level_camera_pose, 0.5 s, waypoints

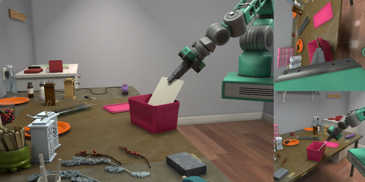R 143 177 1132, -69 72 12, 68 58 45, 0. Camera 1109, 0 19 98, 100 1 0
R536544533431572512568558545000

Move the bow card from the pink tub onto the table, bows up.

R533516530427568509564562545000
